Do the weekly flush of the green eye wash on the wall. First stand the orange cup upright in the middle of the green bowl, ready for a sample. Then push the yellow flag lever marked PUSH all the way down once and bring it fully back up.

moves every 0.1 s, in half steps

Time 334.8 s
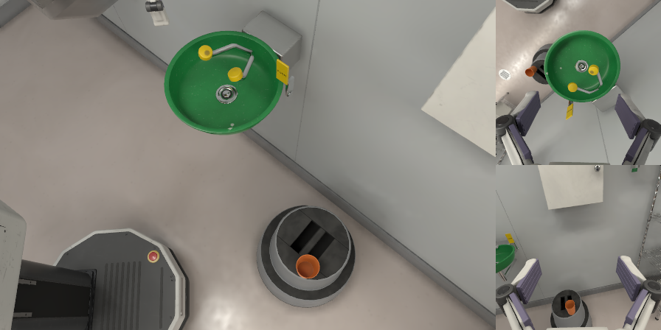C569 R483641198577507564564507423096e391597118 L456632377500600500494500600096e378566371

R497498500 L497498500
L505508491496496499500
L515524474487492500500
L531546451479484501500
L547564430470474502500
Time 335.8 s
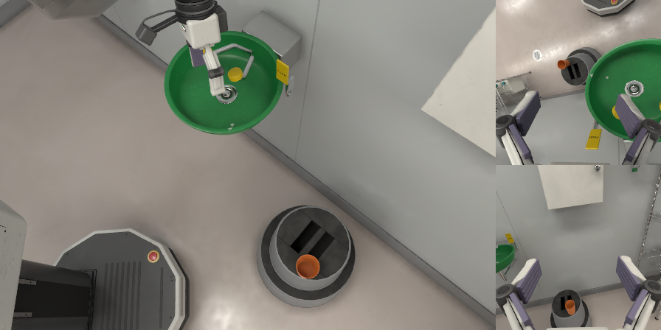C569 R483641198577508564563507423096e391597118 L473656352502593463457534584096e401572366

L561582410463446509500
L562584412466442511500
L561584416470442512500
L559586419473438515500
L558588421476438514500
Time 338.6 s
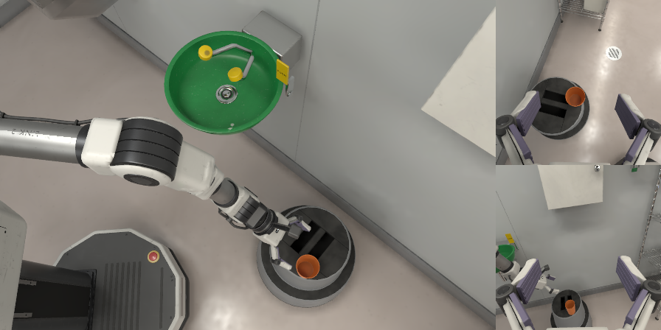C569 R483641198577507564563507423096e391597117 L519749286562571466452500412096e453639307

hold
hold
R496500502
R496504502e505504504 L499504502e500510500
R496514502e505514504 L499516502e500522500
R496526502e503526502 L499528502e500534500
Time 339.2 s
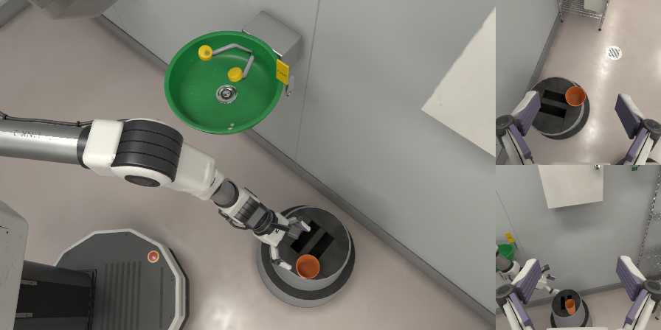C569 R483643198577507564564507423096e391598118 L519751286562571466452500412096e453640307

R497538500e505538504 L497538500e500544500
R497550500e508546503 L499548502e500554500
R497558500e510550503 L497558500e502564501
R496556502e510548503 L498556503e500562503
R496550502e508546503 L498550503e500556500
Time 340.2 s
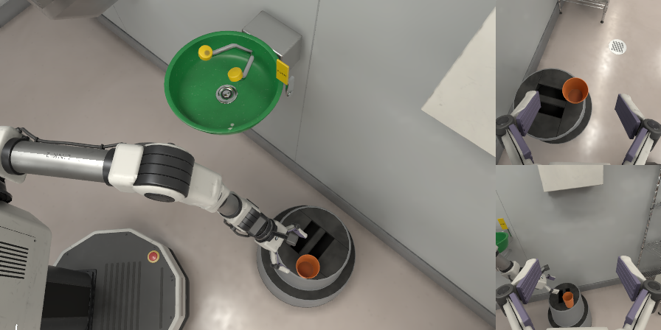C569 R483667198577507564564507423096e392621117 L519775286562571466452500412096e453664307

R496542502e503542502 L499544502e500550500
R497542500e505542504 L499542502e500548500
R497542500e505542504 L497542500e500548500
R496542502e505542504 L497542500e500548500
R496544502e505542504 L497544500e500550500
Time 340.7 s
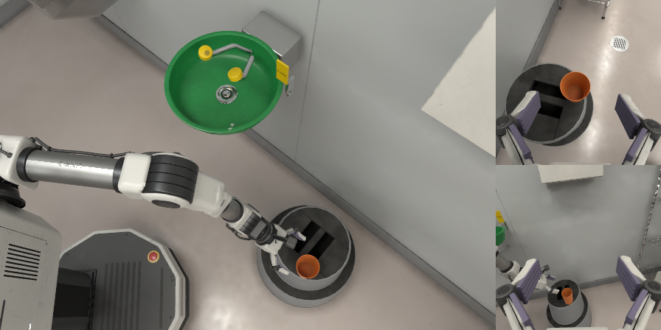C569 R483678198577507564564507423096e392632117 L519786286562571466452500412096e453675307

R496544502e505542504 L499544502e500550500
R497540500e503542502 L499540502e500546500
R497540500e503542502 L499540502e500546500
R497538500e502540504 L497538500e500544500
R496532502e499538504 L497534500e498540499
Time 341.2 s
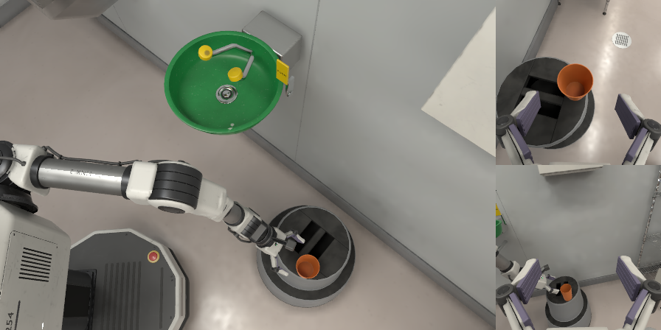C569 R483689198577507564564507423096e392643117 L519797286562571466452500412096e453685307

R496522502e498528503 L499522502e498528499
L499510502
L499500502
hold
hold
hold
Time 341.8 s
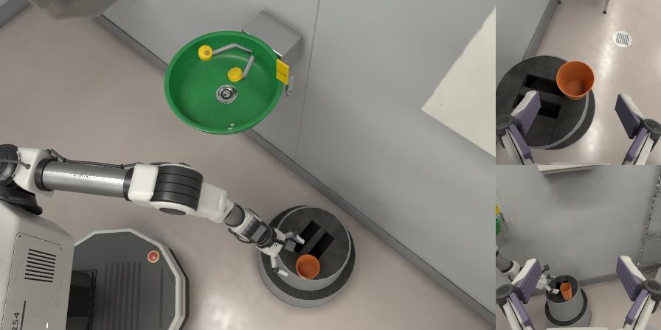C569 R483691198577507564564507423096e391647118 L519799286562571466452500412096e453688307

hold
L507520498
L515542494
L525566491
L527572491
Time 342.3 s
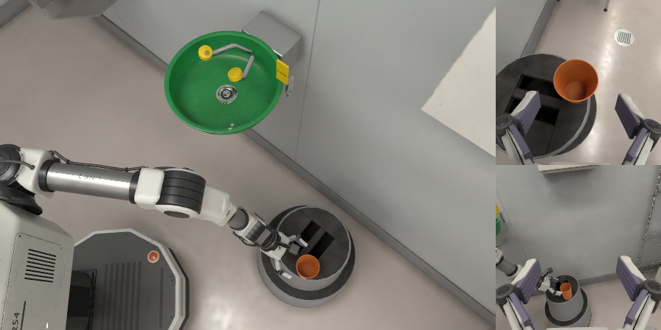C569 R483691198577508564563507423096e391647118 L522808285562571466452500412096e453697308

L527572491
L526564490
L524554489
L523544487
L521536489
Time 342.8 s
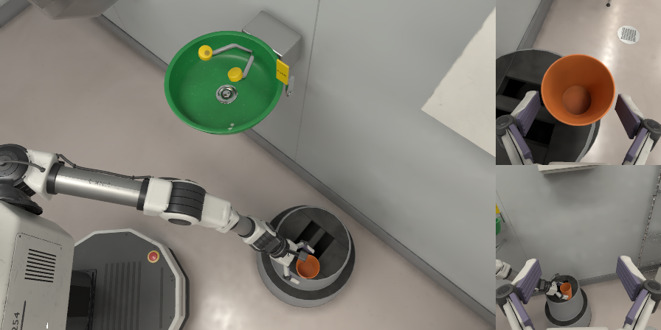C569 R483691198577508564563507423096e391647117 L529822282562571466452500412096e449719308

L517530491
L509516495
hold
hold
L497498500500498500468
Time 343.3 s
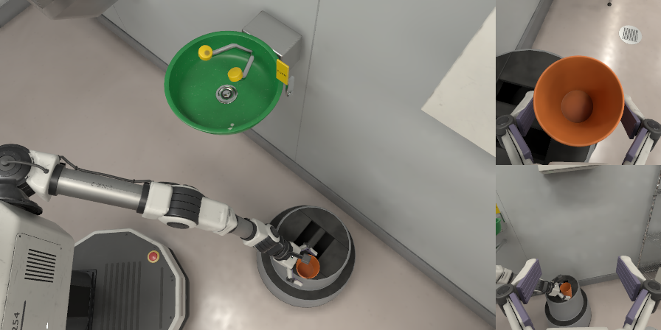C569 R483691198577507564564507423096e391647117 L531825281562571466452500412096e446728308

hold
L497498500500500500500
hold
hold
hold
L494498501500500500495
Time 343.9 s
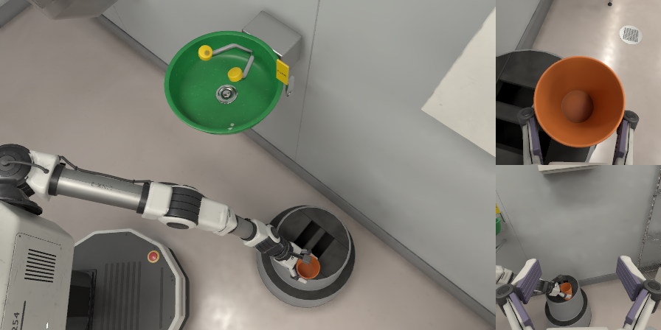C569 R483691198577507564564507423096e391647118 L531825281562571466452500412067e446728308

hold
hold
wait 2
R497494500 L496494502
R497484500e505484504 L496482502e500488500
R496468502e505466504 L496466502e500472500
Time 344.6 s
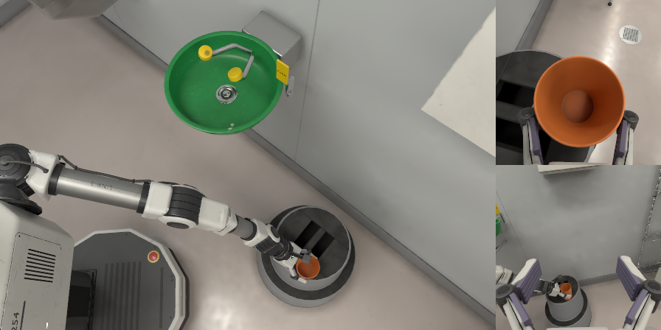C569 R483689198577507564563507423096e391646117 L531824281562571466452500412067e446727308

R496450502e503450505 L496448502e501452498
R496440502e499446504 L494438501e506438499
R497444500e500448503 L496440499e504442498
R496448502e503450502 L496446499e501450498
R496456502e506454502 L494454501e497460500
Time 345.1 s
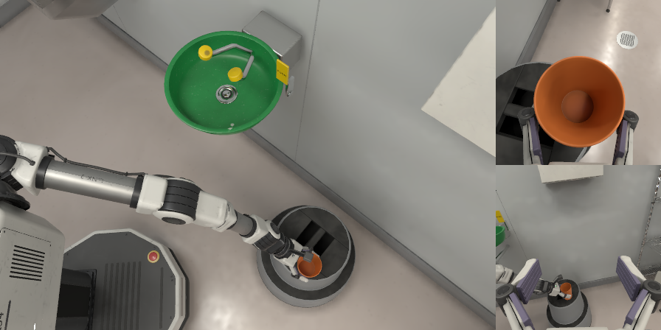C569 R483676198577507564563507423096e390634118 L531811281562571466452500412067e447713308

R496452502e505452504 L496452502e499458502
R497454500e506454502 L496452502e499458502
R497454500e506454502 L494454501e497460500
R496464502e512458501 L494462501e493474499
R496478502e512470501 L494476501e492490501
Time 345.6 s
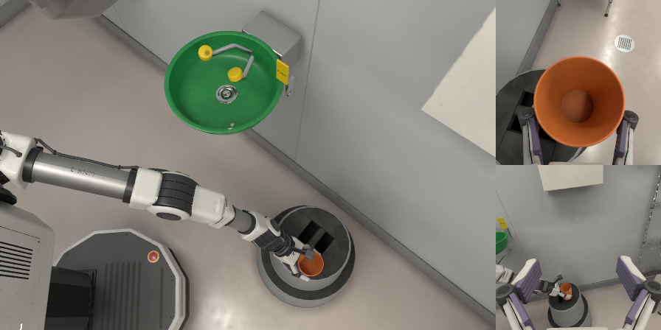C569 R483667198577507564564507423096e391623118 L531801281562571466452500412067e447703308

L496490502
hold
hold
hold
hold
L500472510
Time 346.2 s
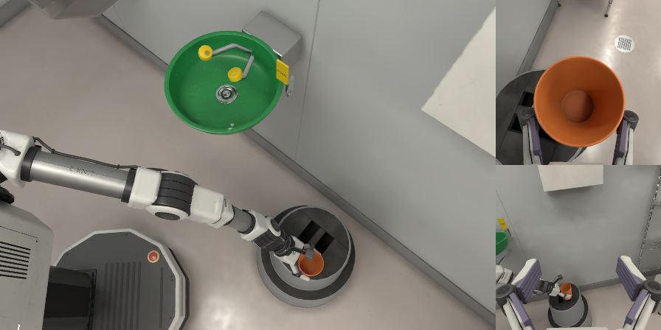C569 R483666198577507564564507423096e391622118 L531801281562571466452500412067e446703308

L504448521499498502500
L507416536498498503500
L505400542499498504500
L503388548499496504500
L500386548499494504500
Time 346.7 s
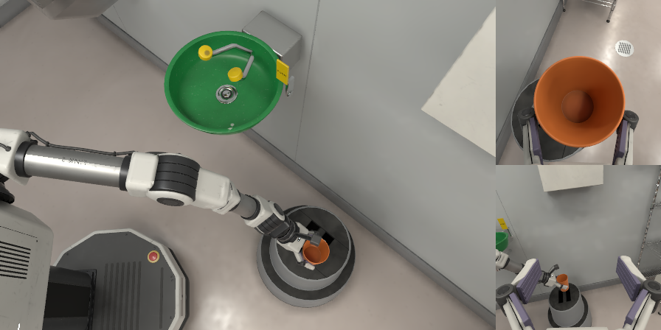C569 R483666198577507564564507423096e391622118 L534783288561572467454499411067e452681311

L496388548499492504500
L496384548500492503500
L493386548502490504500
L492386549502488504500
L489388550500486503500
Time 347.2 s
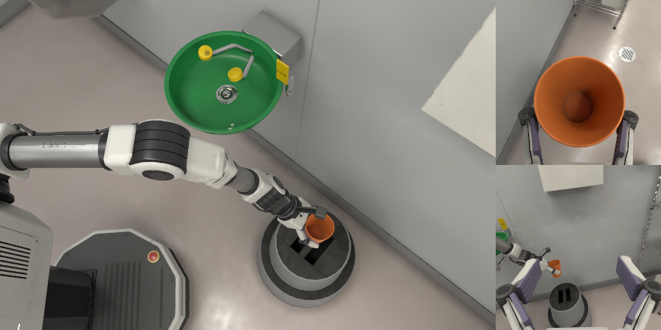C569 R483666198577507564564507423096e391622117 L533756300562574472461498408067e452653315

L486388550500486503500
L482388549502484504500
L476388550501482506500
L472392549501480506500
L468392551500478503500
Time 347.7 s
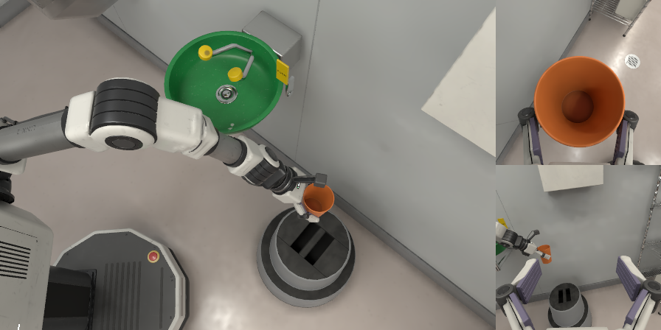C569 R483666198577507564564507423096e391622117 L530730311563575481474497403067e445628319

L463396553502476504500
L458398553502472504500
L455400554503470502500
L449402554502468501500
L441406558502466501500
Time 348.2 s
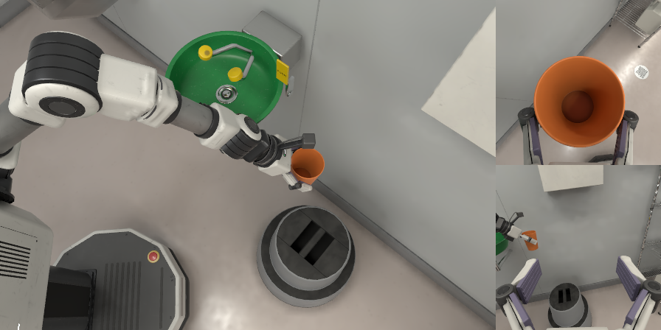C569 R483666198577507564564507423096e391622117 L521705324564577496497498400067e431607322

L434414560503464500500
L429422561503462500500
L425432560502462497500
L419444561504460495500
L415452563504458495500
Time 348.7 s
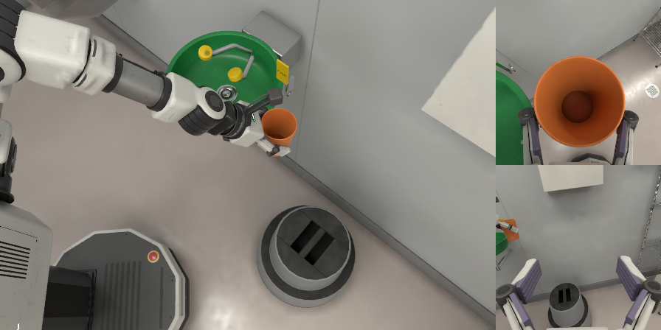C569 R483666198577507564564507423096e391622117 L505686338563576516526499404067e413591326

L409464563504456495500
L408476562502458497500
L408486562504458498500
L409492563504458498500
L412498560505458497500
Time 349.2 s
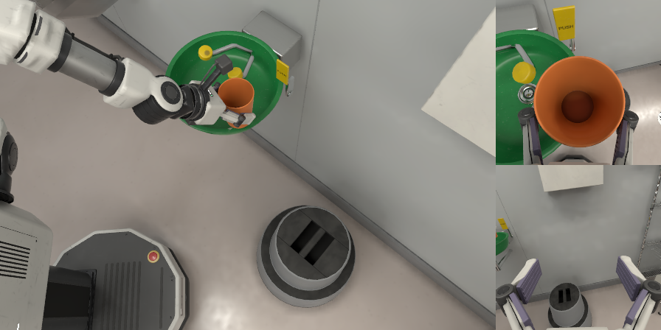C569 R483666198577507564564507423096e391622118 L484680353556573539557499418067e399583332

L418502552505462497500
L432502541504468498500
L451500530504476498500
L471500518
hold
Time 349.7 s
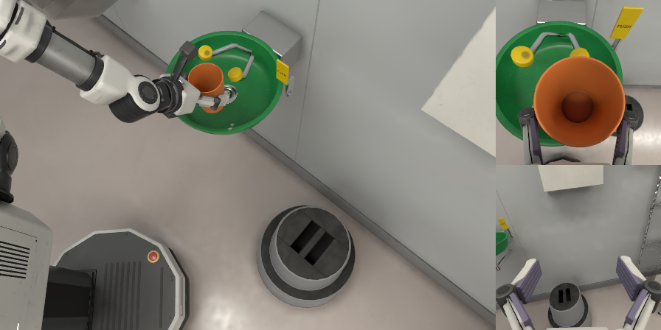C569 R483666198577507564564507423096e391622118 L470681361548571552574500433067e394582337

hold
L499498502
hold
L497508508
L492528519
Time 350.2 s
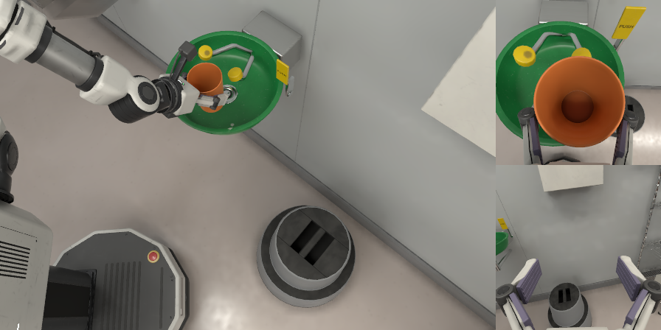C569 R483666198577507564564507423096e391622118 L470681362547571553574500433067e394582337

L488550531
L485562539500498500500
L485566542
L489564540
L494560536
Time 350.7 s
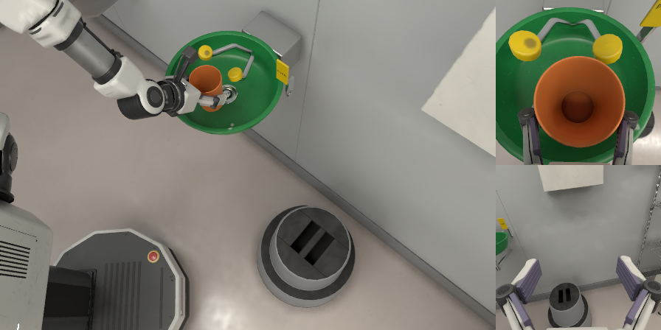C569 R483666198577507564564507423096e391622118 L467695371547571553575500434067e401591356

L500554533
L508544532
L515530532
L520516533
L521508532
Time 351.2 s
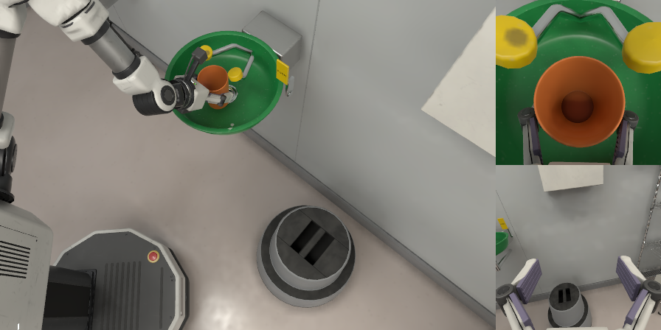C569 R483666198577508564564507423096e391622118 L470705379546571553575500434067e406601367

L520506529
L519506525
L514508518
L507508511
L502508504
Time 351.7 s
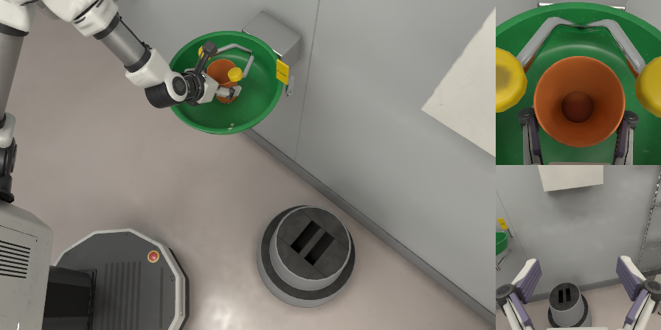C569 R483666198577508564564507423096e391622118 L475708384546571553575500434067e407605371

hold
hold
hold
L498500499500500500520
hold
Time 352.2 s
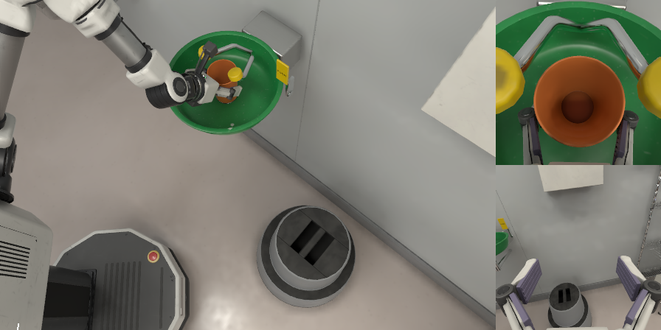C569 R483666198577507564564507423096e391622118 L475708384547571553575500434067e407605371

hold
hold
L496498499
L486488489
L475476477
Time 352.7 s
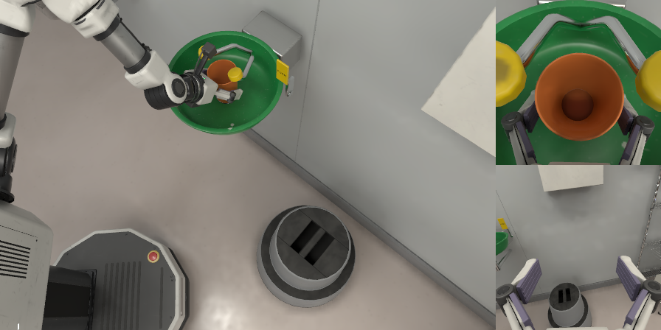C569 R483666198577507564563507423096e391622118 L474708383547571553575500434087e407605371

L464462464
L462454457
L469442455
L481428457501500498500
L499416459502500497500
